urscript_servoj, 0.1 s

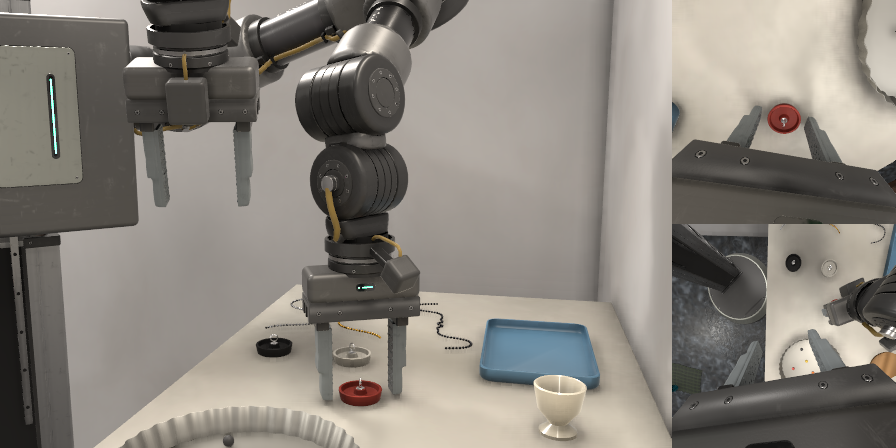R joints 124 -20 -109 67 -62 54 -145, 442 154 219, -23 13 -97, 49 87 0, 65. L joints -65 147 42 111 -52 8 142, 492 297 18, 0 1 -100, -34 -94 -1, 61. Torso joints 637. Camera 1077 -74 298, -85 50 -17, 51 86 -1
servoj([2.1606, -0.3449, -1.9052, 1.1739, -1.0846, 0.9458, -2.5273]) # right
rq_move(104) # right
servoj([-1.1328, 2.5627, 0.7312, 1.9442, -0.9092, 0.1393, 2.4789]) # left
rq_move(114) # left
set_torso([0.637])

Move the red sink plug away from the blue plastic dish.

servoj([2.1608, -0.3445, -1.9049, 1.1750, -1.0843, 0.9452, -2.5278]) # right
servoj([-1.1320, 2.5630, 0.7306, 1.9446, -0.9089, 0.1391, 2.4793]) # left
rq_move(104) # left
